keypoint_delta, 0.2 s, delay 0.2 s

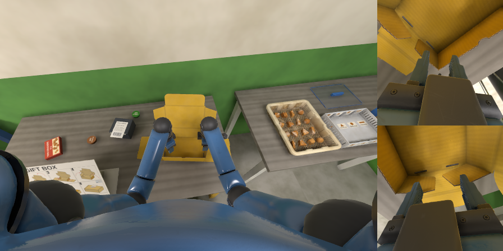R 95 795 383, 1 100 9, 2 -9 100, 74. L -110 766 338, 0 100 0, 61 0 -79, 40. Base. Camera 1668, 0 85 53, 100 0 0

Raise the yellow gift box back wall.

R502518507498496485498504494 L471506534520501527480501472 B500500500
